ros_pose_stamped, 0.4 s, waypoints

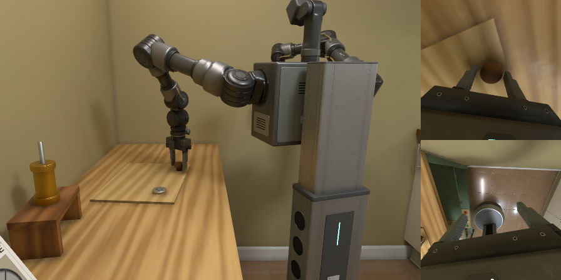R 607 -180 1081, 0 0 -100, 0 -100 0, 110. L 385 407 860, 0 0 -100, -80 -59 1, 59. Base. Camera -897 639 1283, 93 -28 -23, -28 -96 0
right_pose: {position: {x: 0.6070, y: -0.1804, z: 1.0813}, orientation: {x: 1.000, y: 0.000, z: 0.000, w: 0.000}}
right_gripper: {position: 0.1100}
left_pose: {position: {x: 0.3854, y: 0.4067, z: 0.8600}, orientation: {x: 0.893, y: -0.450, z: -0.001, w: 0.002}}
left_gripper: {position: 0.0591}
base: {forward: 0.0000, left: 0.0000, turn_left: 0.000}

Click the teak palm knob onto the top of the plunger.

right_pose: {position: {x: 0.6066, y: -0.1806, z: 1.0815}, orientation: {x: 1.000, y: 0.000, z: 0.000, w: 0.000}}
left_pose: {position: {x: 0.3858, y: 0.4067, z: 0.8544}, orientation: {x: 0.893, y: -0.451, z: 0.000, w: 0.002}}
